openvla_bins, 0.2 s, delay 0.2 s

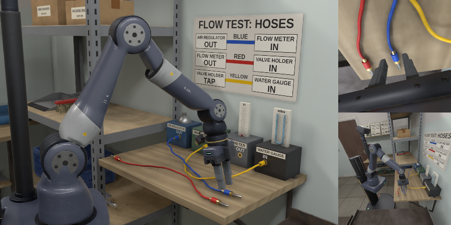R 171 215 1115, 19 98 5, 62 -16 77, 34. Base. Camera 1345, 1 -98 -21

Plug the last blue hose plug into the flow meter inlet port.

129 133 128 128 128 128 78 128 128 128
